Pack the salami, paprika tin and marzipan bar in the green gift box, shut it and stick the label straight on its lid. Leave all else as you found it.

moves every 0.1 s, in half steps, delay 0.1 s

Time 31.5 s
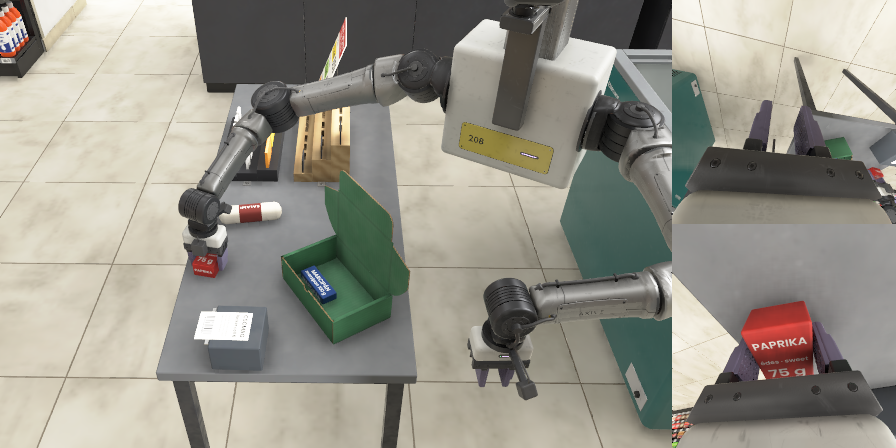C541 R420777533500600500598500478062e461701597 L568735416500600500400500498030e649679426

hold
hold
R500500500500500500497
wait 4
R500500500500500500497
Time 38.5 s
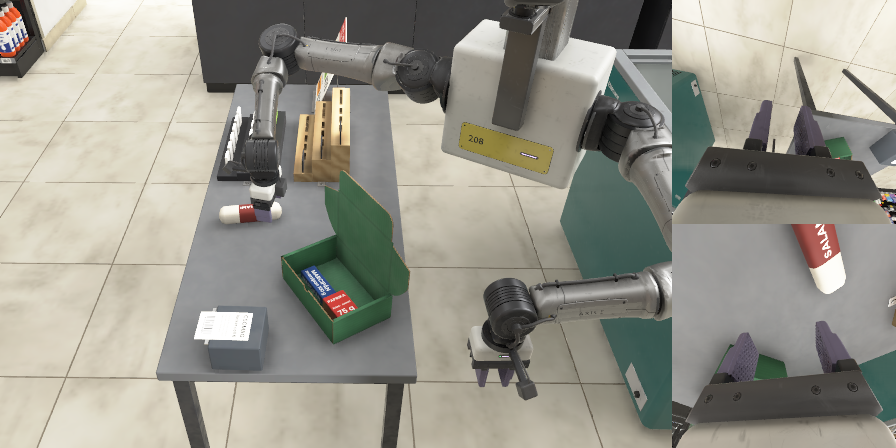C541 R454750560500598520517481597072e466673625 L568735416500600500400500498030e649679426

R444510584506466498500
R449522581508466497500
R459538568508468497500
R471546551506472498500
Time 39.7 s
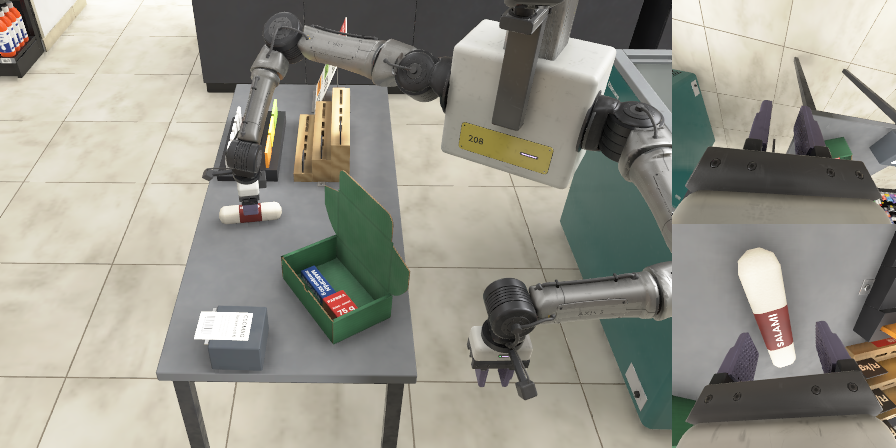C541 R441768581496597526484474595072e467672628 L568735416500600500400500498030e649679426

R500550503
R500534500
R500518500
hold
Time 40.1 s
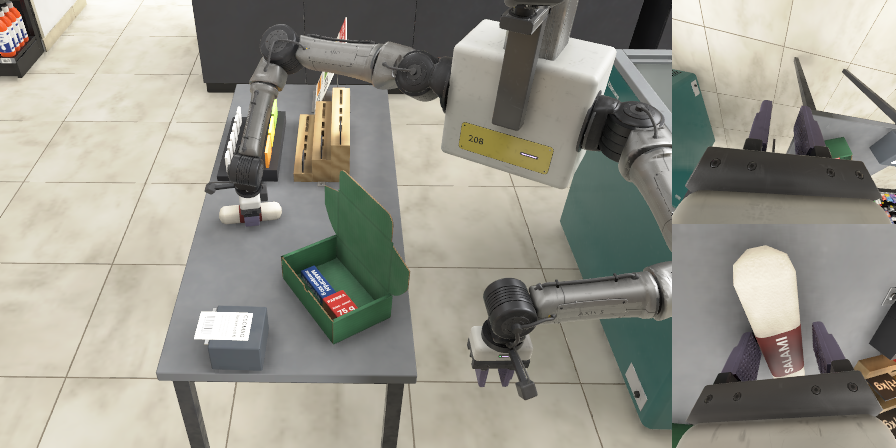C541 R441776581496597526484474595056e466676625 L568735416500600500400500498030e649679426

hold
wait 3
R500500500500500500497
hold
hold
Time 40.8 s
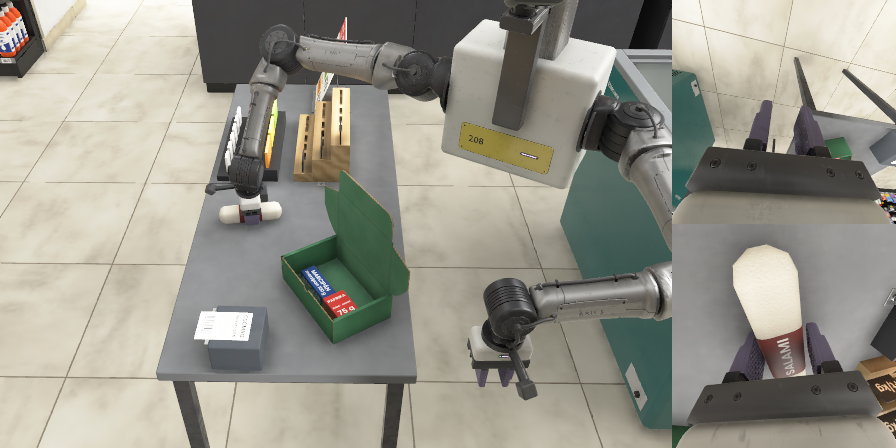C541 R441776581496597526484474595052e466676625 L568735416500600500400500498030e649679426

hold
R500500500500500500497
hold
R500500500500500500497
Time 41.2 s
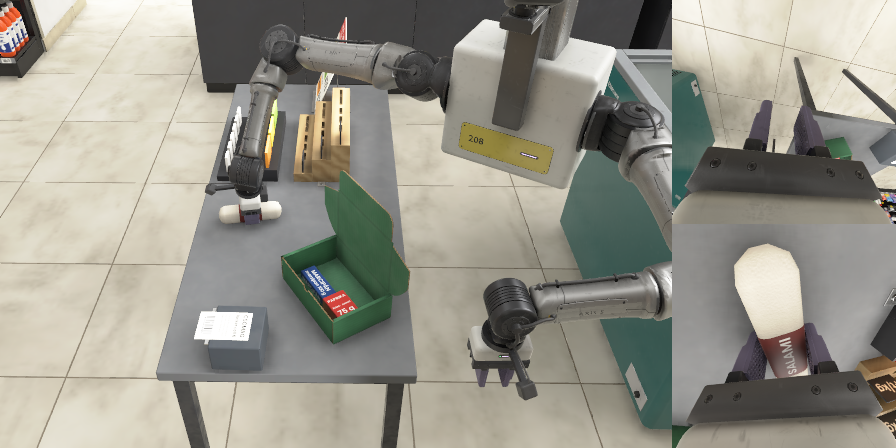C541 R441776581496597526484474595047e466676625 L568735416500600500400500498030e649679426

hold
R503484495500502500500
R510454484500508500500
R519432470500518500500
R531428453500528500500
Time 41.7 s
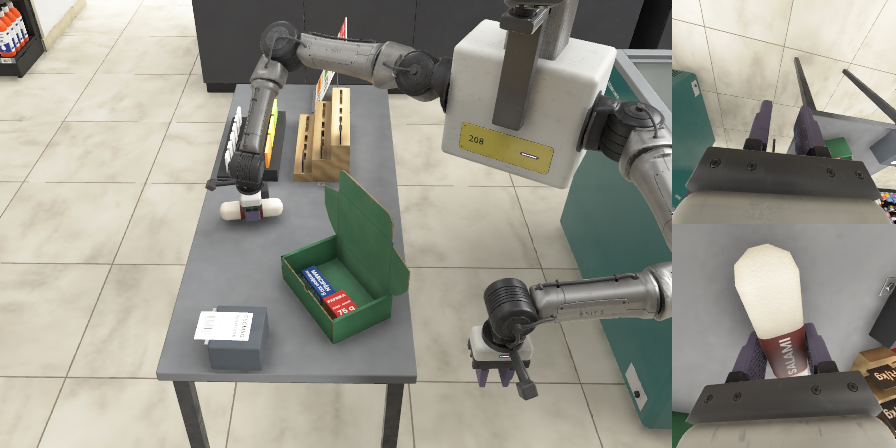C541 R444768578497597526490474596047e467673627 L568735416500600500400500498030e649679426

R545438437500536500500
R556450426500538500500
R562460421500538500500
R566468418500538500500
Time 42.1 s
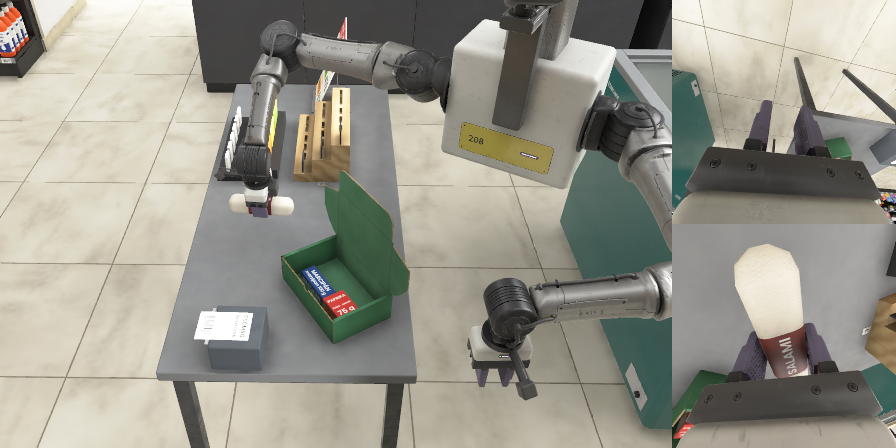C541 R455756563504597525517474595047e465676623 L568735416500600500400500498030e649679426

R570474417500536500500
R572478416499536498500e481538446
R573480418499534498500
R574478419500534500500
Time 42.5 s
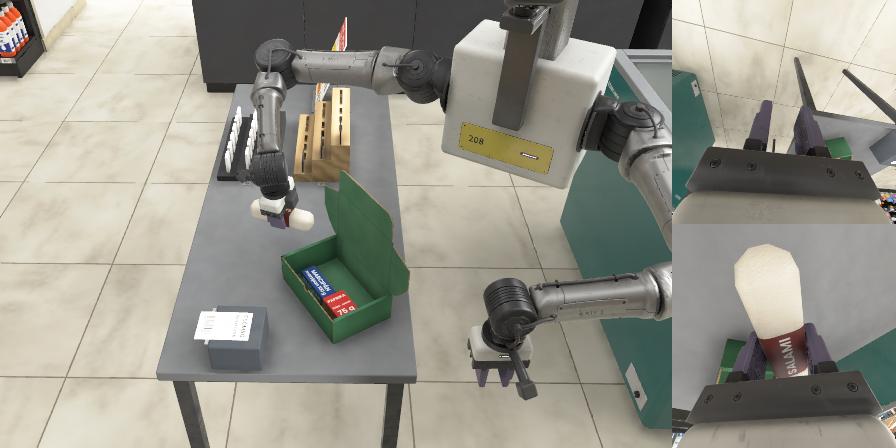C541 R470751545511597523541475588047e461684613 L568735416500600500400500498030e649679426

R578480421502534499500
R578482421500534500500
R580484424500536500500
R580486427499538498500
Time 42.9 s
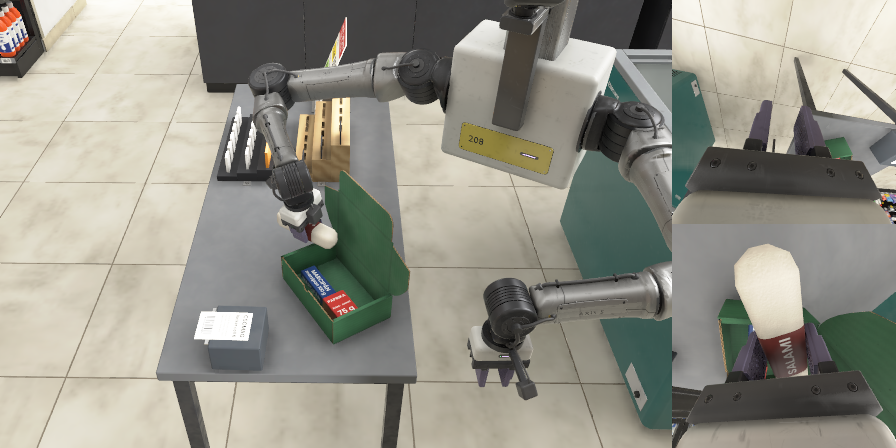C541 R487748528516597520562474574047e459694598 L568735416500600500400500498030e649679426

R577492430499538498500e499534427
R570502437500538500500
R563520448500532500500
R553542461500524500500
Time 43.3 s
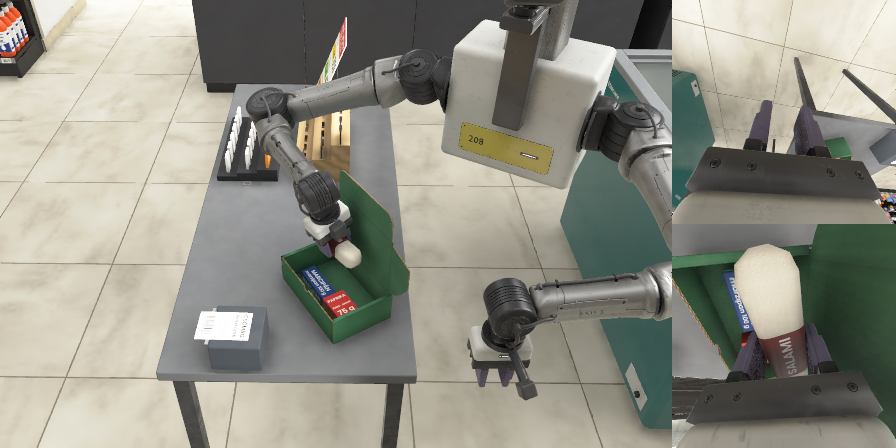C541 R502748514521597515579475555047e460702583 L568735416500600500400500498030e649679426

R537542476500514500500
R517522489
hold
hold
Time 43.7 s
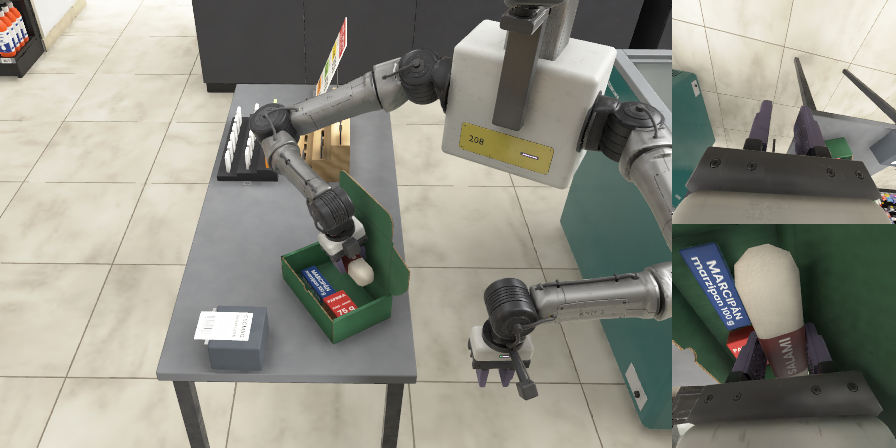C541 R507754511522597513583475550047e461706578 L568735416500600500400500498030e649679426

hold
hold
R500534500
R497570500
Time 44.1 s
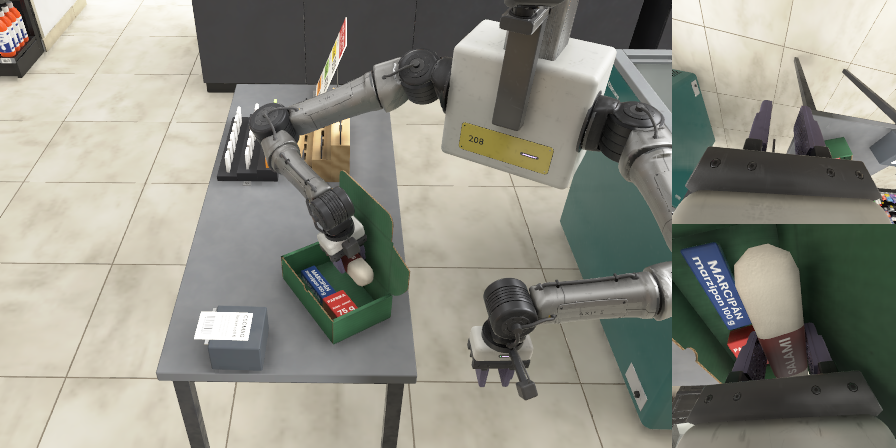C541 R507757511522597513583475550047e462707579 L568735416500600500400500498030e649679426

R500578500
R500566500
R499554498
R498542501500500500508
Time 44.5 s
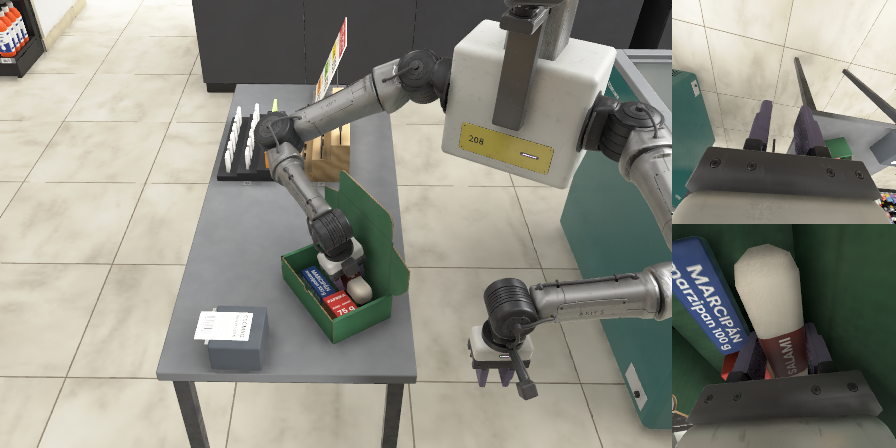C541 R507772511522597513583474550047e465713579 L568735416500600500400500498030e649679426

R500522500
hold
hold
hold
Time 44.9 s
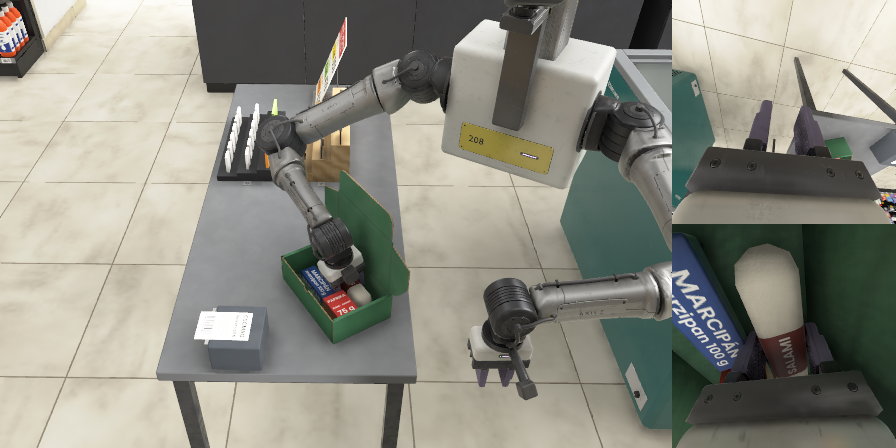C541 R507775511522597513583474550055e465715579 L568735416500600500400500498030e649679426

hold
hold
hold
R500464500
R498428501
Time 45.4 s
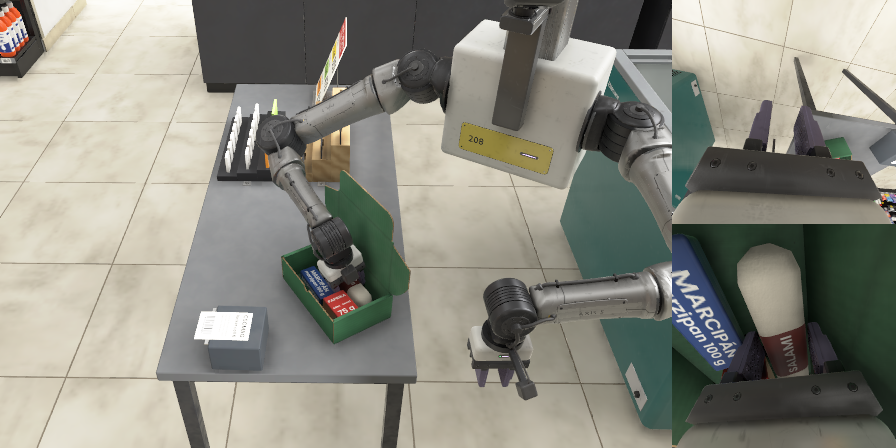C541 R507772511522597513583474550055e465714579 L568735416500600500400500498030e649679426

R490410503500502500500
R479410506500506500500
R465414517502512499500
R451420531502516499500
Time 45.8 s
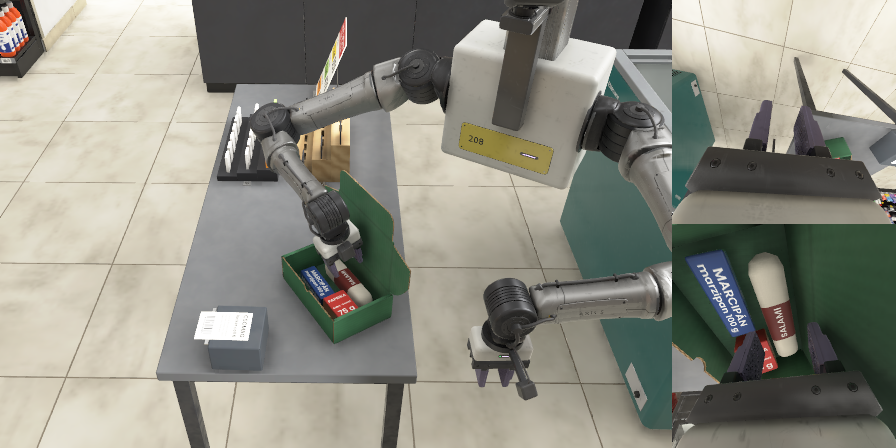C541 R503753513523597512585474546055e461705583 L568735416500600500400500498030e649679426

R442428543500518500500
R443432550500518500500
R446434555500516500500
R450434559500516500500
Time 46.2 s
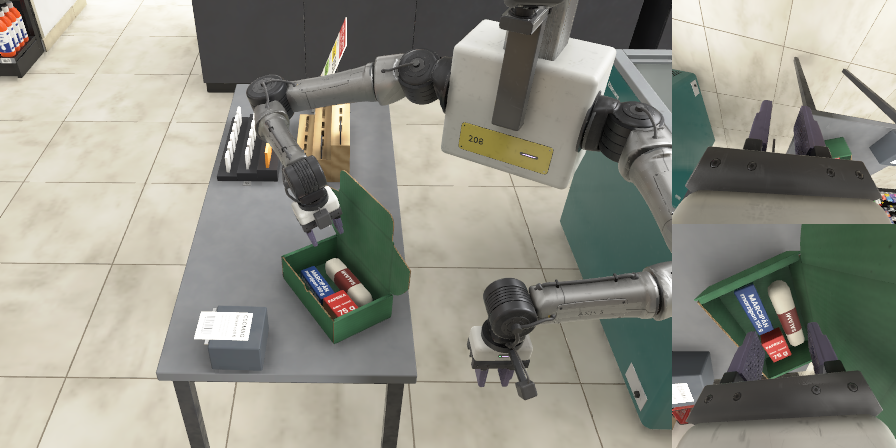C541 R491738523524597509590475535055e459692598 L568735416500600500400500498030e649679426

R455434563502516499500
R461432564502516499500
R468430566500516500500
R473430569500516500500
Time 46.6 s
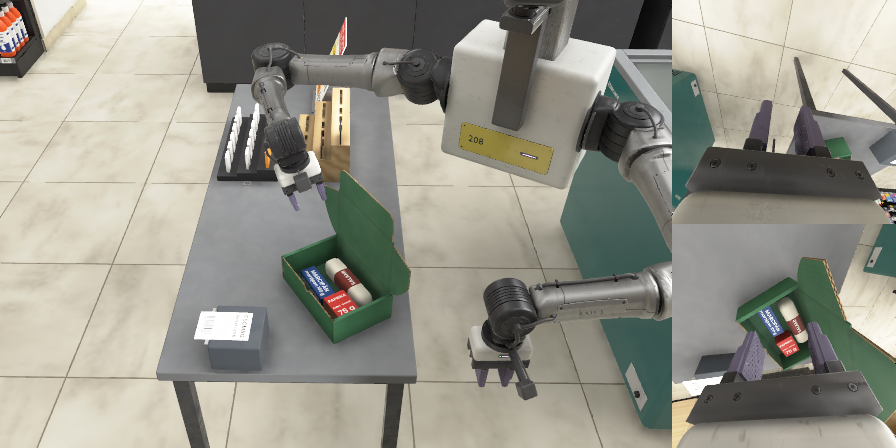C541 R482723537525597506594474524055e462678615 L568735416500600500400500498030e649679426

R480430572500516500500
R484432571502514499500
R491438566500512500500
R495448555500510500500e540464558
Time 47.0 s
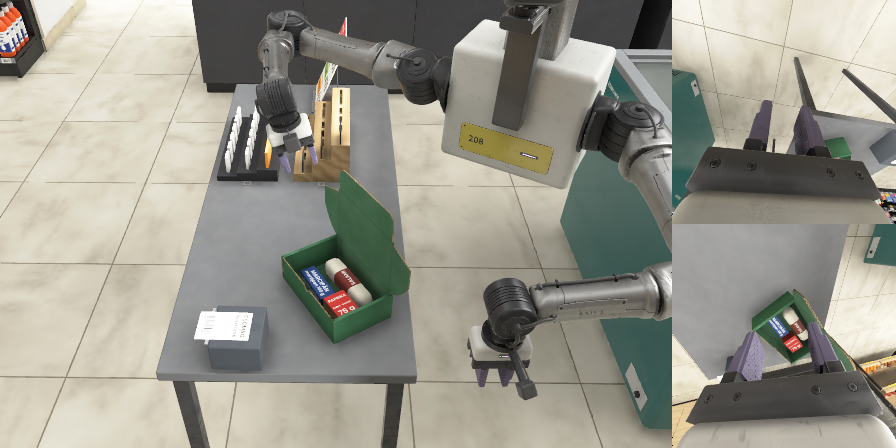C541 R479708552525597503596474513055e471664632 L568735416500600500400500498030e649679426

R497470532500506500500
R499490511
hold
hold
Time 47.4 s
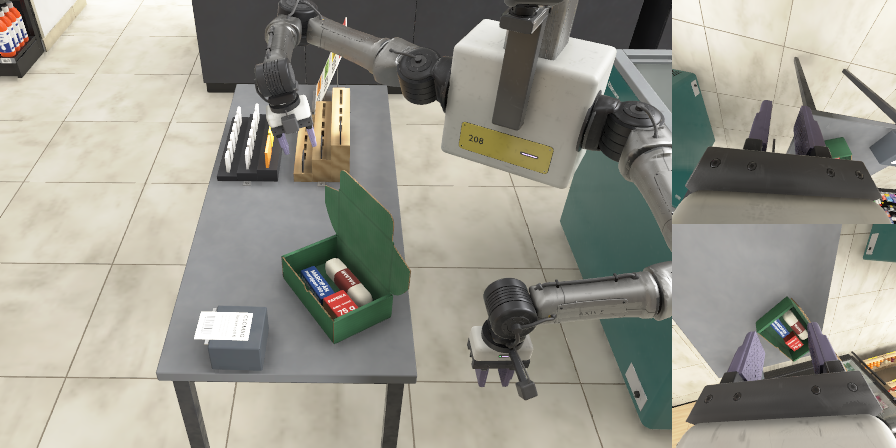C541 R478704556526597502596474511055e474662637 L568735416500600500400500498030e649679426

B500500499
B497498490
B492495475
R500500503 B487492458
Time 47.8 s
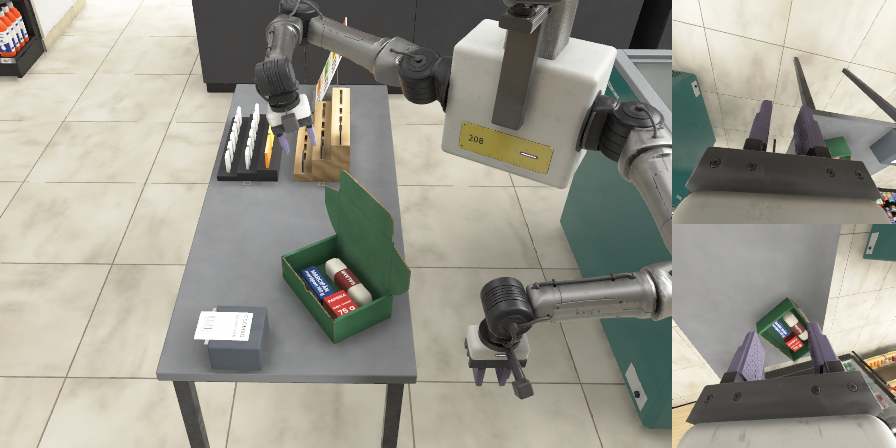C541 R478704561526597501596474508055e476662642 L564734418500600500400500502030e644679426

B483490444
B480487435
B481485434
B483485437
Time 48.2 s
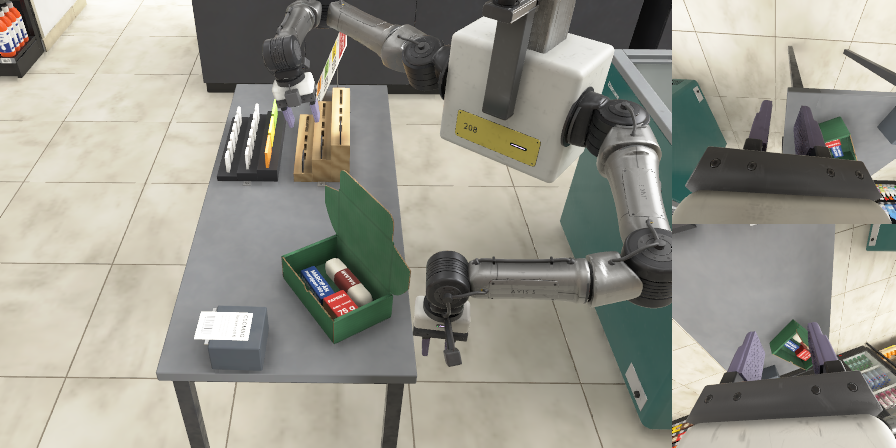C541 R481704594526597497596474490055e493662673 L539735438501600500402500520030e620679431

B485487446
B489490459
B495494477
hold
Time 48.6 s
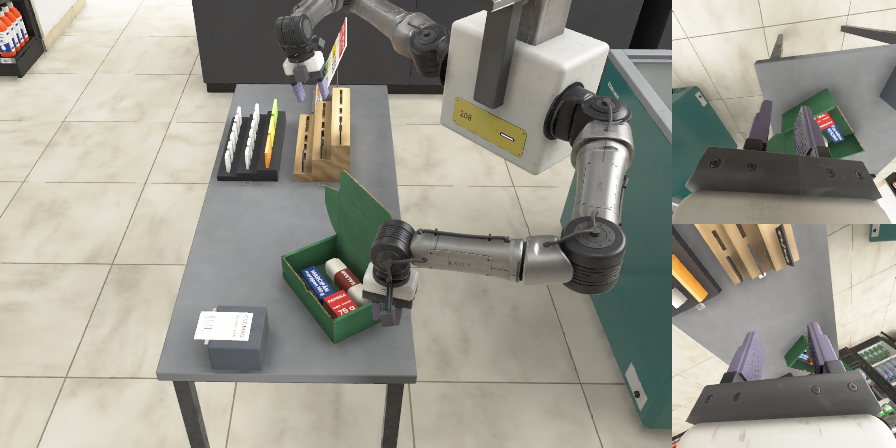C541 R485704617525597494594474478055e508662693 L523735455501600500405501532030e602679437

hold
hold
hold
hold
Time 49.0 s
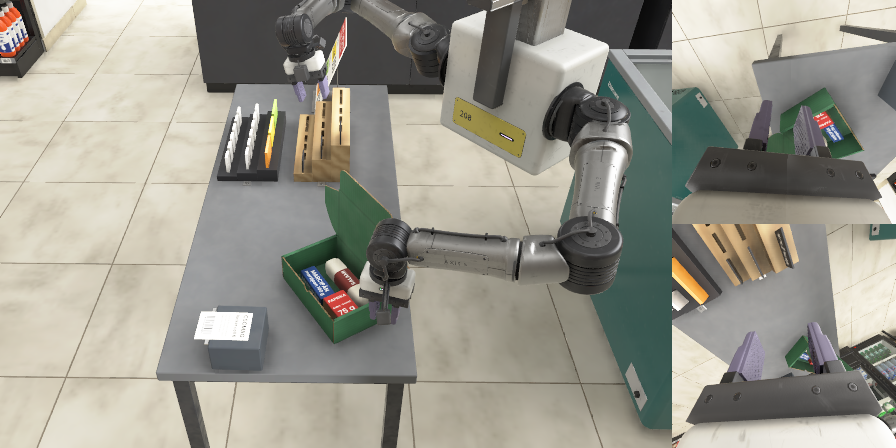C541 R485704616525597494594474478055e507662693 L523735453500600500405500532030e602679436

hold
hold
hold
hold
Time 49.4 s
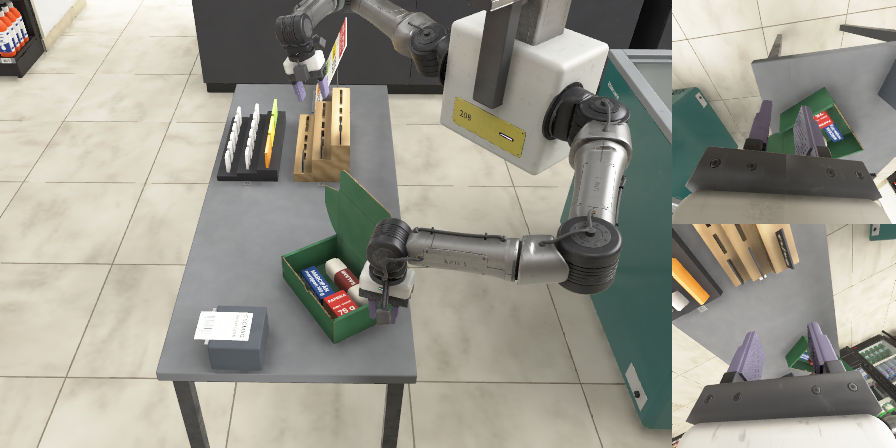C541 R485704616525597494594474478055e507662693 L523735453500600500405500532030e602679436

R485514458495486504500 L510494513506486501500
R473528414489472509497 L523486526508472501506
R478532390485468510500 L528482529508468501500
R491524391485468510500 L529482531508468501500
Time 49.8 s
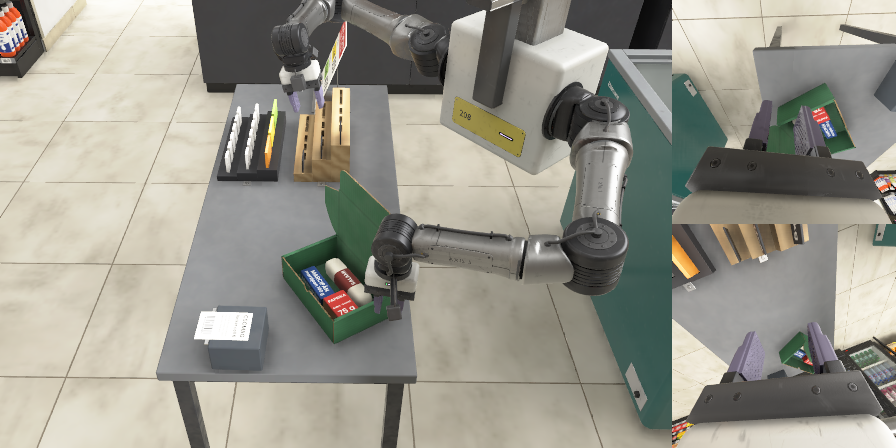C541 R481709601522597491597478495055e495671683 L527732458499600504401499516030e606679435

R502520392486466511500 L532484538511466501500
R512516392486466511497 L532482541511466501500
R522518392486468511500 L529478541511468501500
R530520393486468511497e450544407 L526476543511468501500
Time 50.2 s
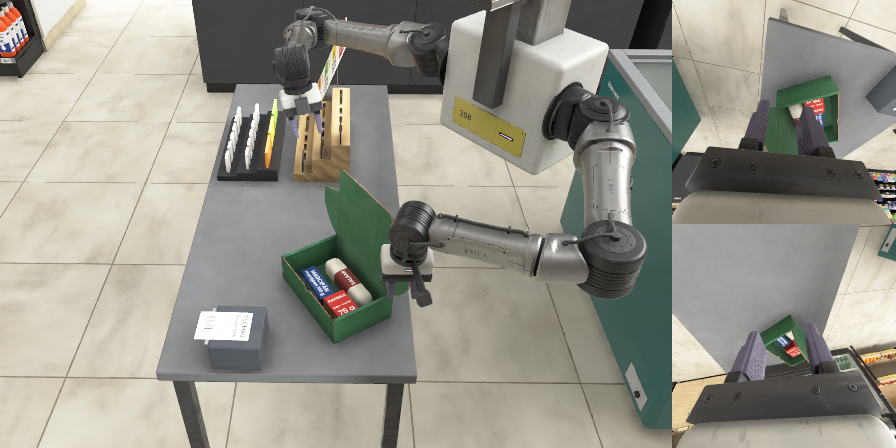C541 R483713578517598486597486521049e480683664 L533728466496599512400497492036e612679433

R535526399486468508500 L522478544511468501500
R537532405486468508497 L518478542511466501500e513492497
R536544419487468510500 L512482539511466501500e509490498
R532548437487472510497 L507488535511468501500
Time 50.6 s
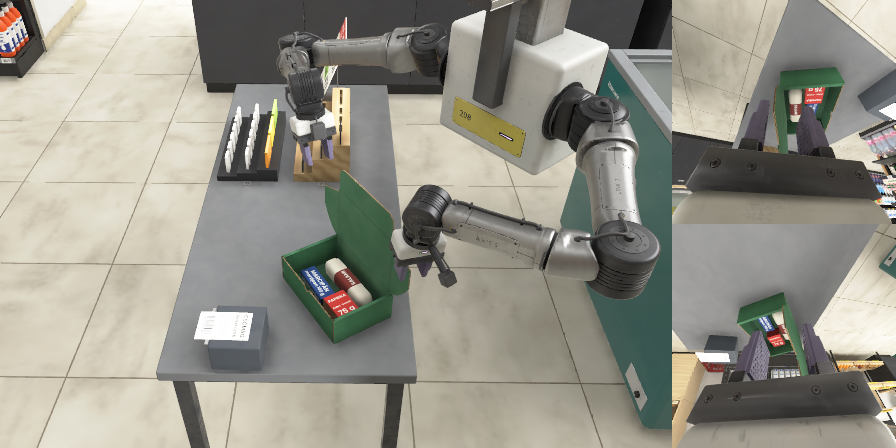C541 R491720557514597481589496545043e473692646 L537724475491598518406497467036e615677433

R520532464491484505500 L502498529511468501500
R507510489497494502497 L498506524511470501500
L498506514507482499500
L498502504
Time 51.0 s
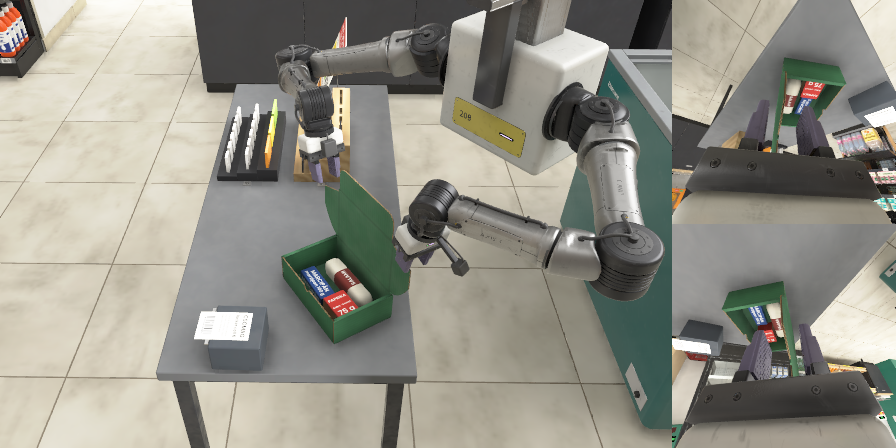C541 R493724553513597478585500552037e473696642 L537724480487597522414500449036e616679432

L499500498500498500500
hold
hold
R502520496 L497520505
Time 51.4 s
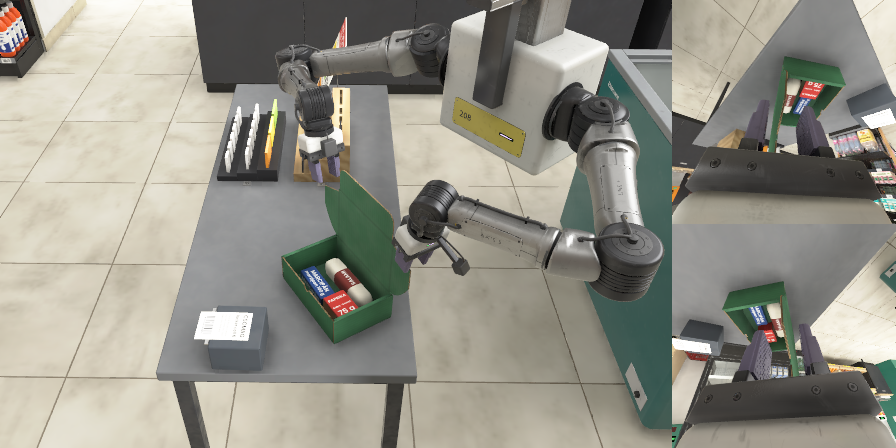C541 R493724553513597478586500552037e473696642 L537724480486597522415500448036e616679433

R504542489 L493540508
R506550488500500497500 L492550509
R506548488 L492550509
R505548486 L492548509
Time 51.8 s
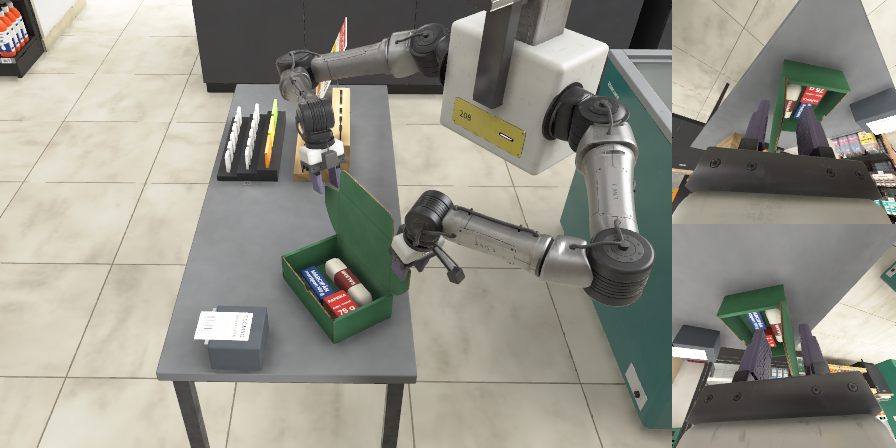C541 R494733550514597478586499552037e474700640 L536734482487597522415500448036e614684434

R506546488 L492544509502500499500
R504528492 L497528505
L498510501
hold
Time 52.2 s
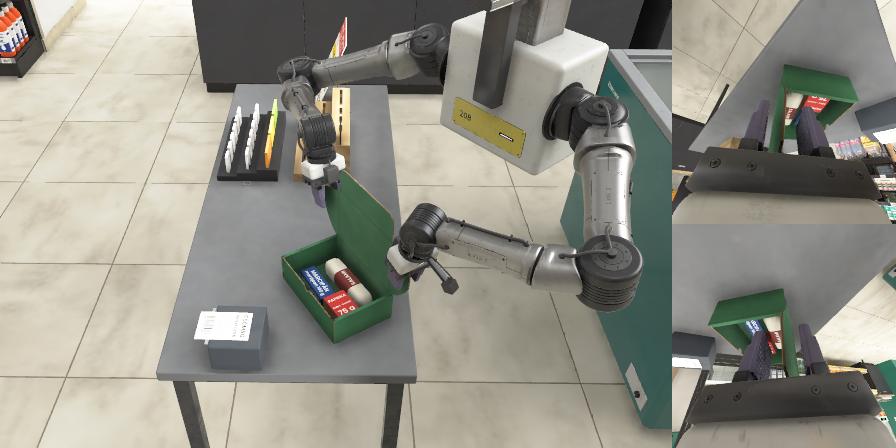C541 R495740549514597478586499552037e474704639 L535740483487596523415501448036e613688434

R500500500500500500463 L500500500500500500464
R500500500
hold
hold
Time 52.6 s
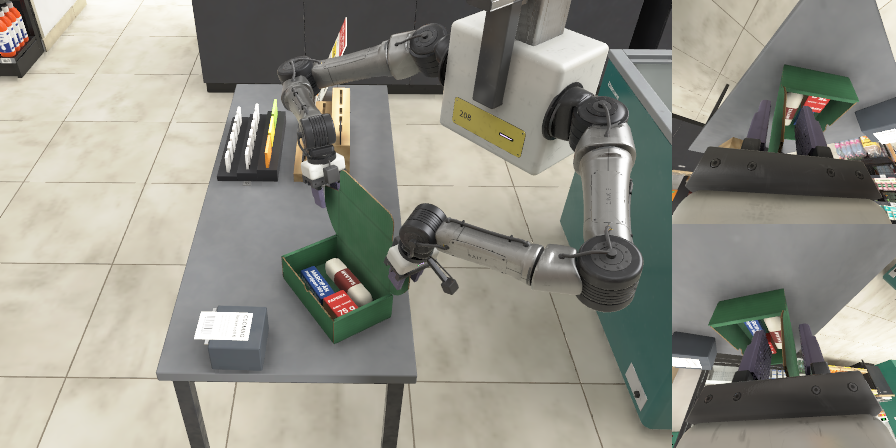C541 R495740549514597478586499552037e474704639 L535740483487596523415501448024e613688434

hold
hold
hold
hold
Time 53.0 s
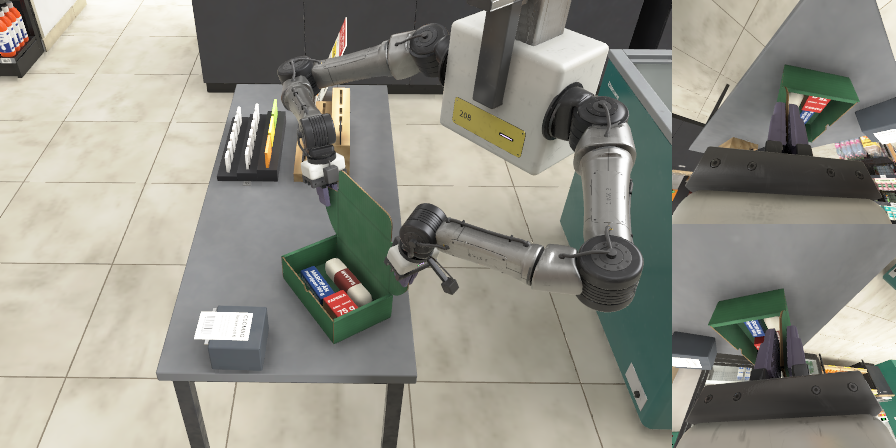C541 R495740549514597478586499552003e474704639 L535740483487596523415501448003e613688434

hold
hold
R499500498500498500500 L499500498498502501500
R495500497500484500500 L493500498498516501500
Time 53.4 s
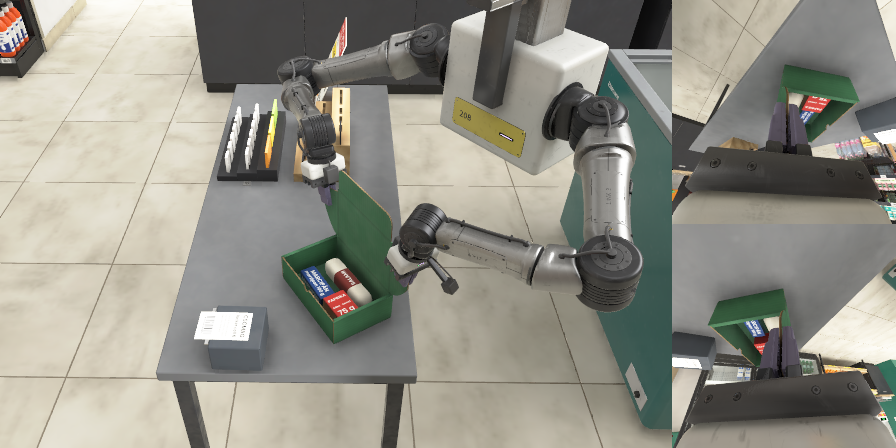C541 R495740549515597478585499552002e474704639 L535740483488596523414501449002e613688434

R489500493500472500500 L488500494500530500500
R488500491500466500500 L485500494500536500500
R490500490498464501500 L486500495498536501500e478492504
R491500489498462501500 L486500495498536501500e478490504
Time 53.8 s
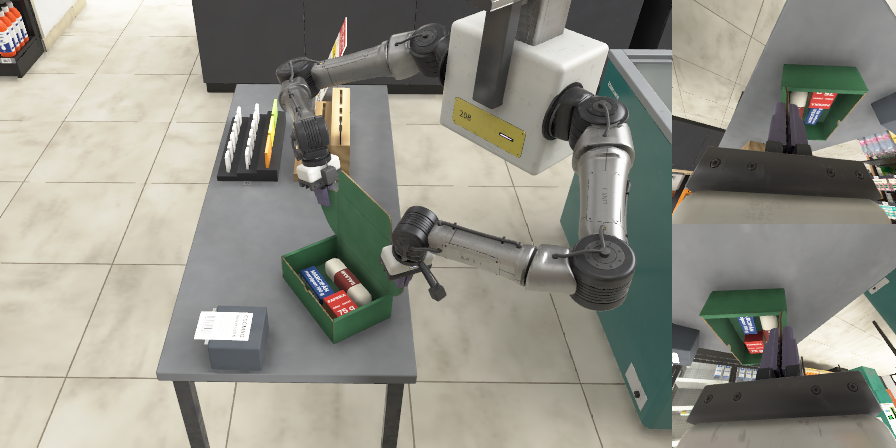C541 R493740547519596482571499571002e474703636 L532740482493596526404501471002e609687435

R490500487500462500500 L485500497498536501500
R491500489500464500500 L486500498498536501500
R493500488500464500500 L486500498498536501500
R493500488500464500500 L484500500498536501500
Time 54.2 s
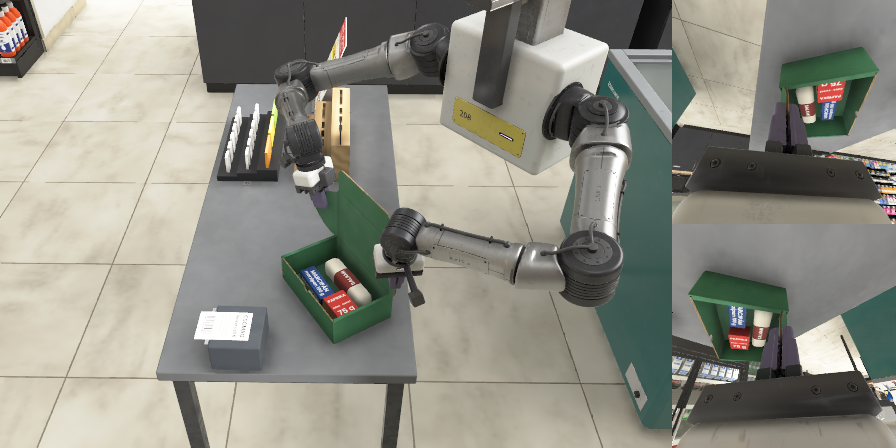C541 R491740545524596488549499587002e472703631 L529740481500596527400501497002e604687437

R495500487500464500500 L486500501498536501500
R495500487500464500500 L486500501498536501500
R496500485500464500500 L486500501498536501500
R496500485500464500500 L485500504498536501500
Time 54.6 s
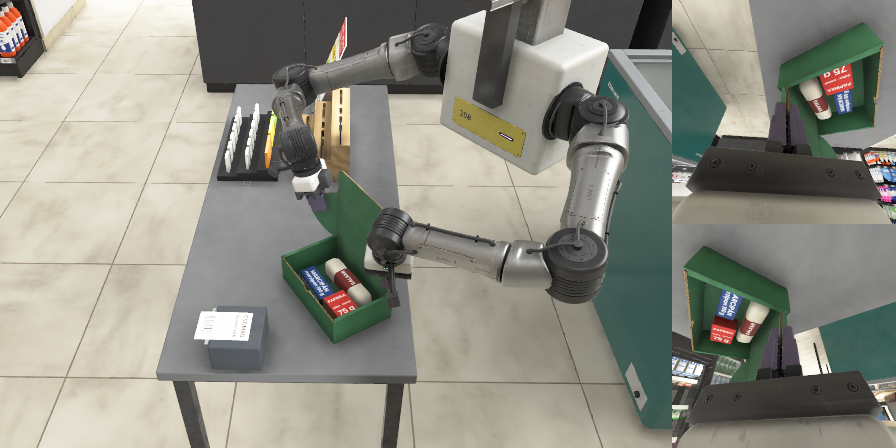C541 R490740542526596495523499597002e472703625 L526740482507596526403501524002e598687439

R497500487500464500500 L485500504498536501500
R499500486500464500500 L487500505498536501500
R499500486500464500500 L487500505498536501500e473490511
R500500484500464500500 L488500507498536501500
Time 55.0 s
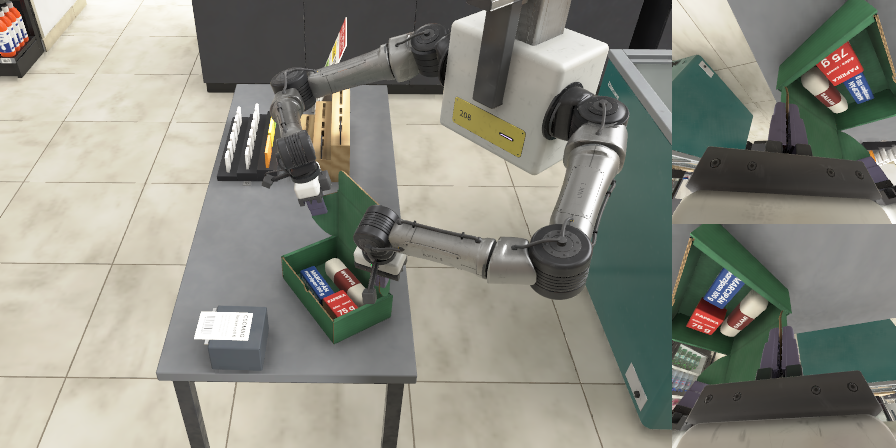C541 R490740539527596502496499600002e471703619 L523740483514596524413500549002e592686441

R502500486500464500500 L488500507498536501500
R502500486500464500500 L489500509498536501500
R505500486500466500500 L489500509498536501500
R505500486500466500500e498490471 L489500509498536501500
